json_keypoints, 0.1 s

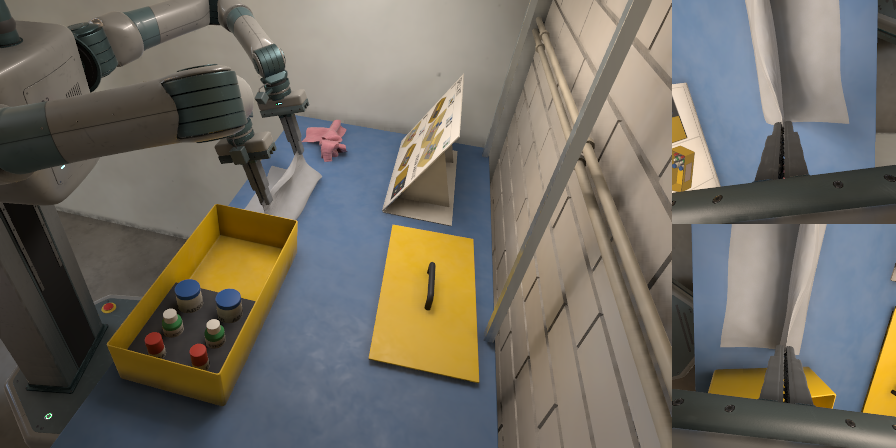R 516 74 91, 31 -7 -95, 93 -20 32, 3. L 571 324 91, 31 -6 -95, -93 20 -32, 3. Base. Camera 684 -831 765, 1 78 -63, 100 4 6
{"right": {"points": [478.8, 82.0, 204.7, 505.4, 76.3, 87.3, 526.6, 71.8, 94.5]}, "left": {"points": [533.5, 330.6, 204.9, 560.1, 325.8, 87.4, 581.3, 321.3, 94.7]}, "base": [0.0, 0.0, 0.000]}

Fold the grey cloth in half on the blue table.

{"right": {"points": [431.2, 94.7, 174.3, 467.6, 85.8, 59.6, 490.0, 81.2, 69.7]}, "left": {"points": [485.9, 343.4, 174.1, 522.3, 335.3, 59.4, 544.7, 330.6, 69.5]}, "base": [0.0, -0.2, 0.000]}
